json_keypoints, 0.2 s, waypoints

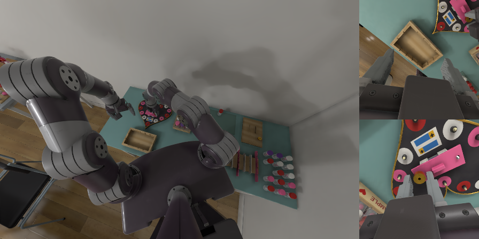R 508 22 65, -1 0 -100, 80 60 -1, 29. L 426 190 259, 0 0 -100, 0 -100 0, 94. Base. Head -17 63. Camera 4 -18 880, 43 -14 -89, -30 -95 0
{"right": {"points": [508.2, 22.9, 184.5, 488.0, 7.6, 64.7, 527.3, 37.2, 64.4]}, "left": {"points": [426.4, 190.0, 378.9, 426.2, 133.1, 258.9, 426.2, 247.1, 258.9]}, "base": [0.0, 0.0, 0.000], "head": [-0.302, 1.101]}

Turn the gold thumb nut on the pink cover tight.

{"right": {"points": [507.6, 22.1, 175.6, 495.9, 0.5, 55.6, 518.6, 44.2, 55.6]}, "left": {"points": [426.3, 190.2, 378.9, 426.0, 133.1, 258.9, 426.0, 247.1, 258.9]}, "base": [0.0, 0.1, 0.000]}
